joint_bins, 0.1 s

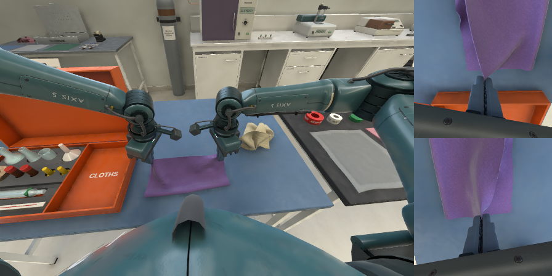R joints 94 31 -100 111 -89 80 154, 397 -79 63, -1 3 -100, 96 27 0, 3. L joints 120 28 -130 116 -80 67 150, 401 159 72, 5 18 -98, -96 28 0, 2. Torso joints 377. Base. Head -5 46. Camera 110 -7 456, 69 -6 -72, -9 -100 0

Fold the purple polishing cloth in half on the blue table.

126 126 127 123 126 126 125 9 121 130 131 124 123 130 127 0 128 128 128 128 128 128
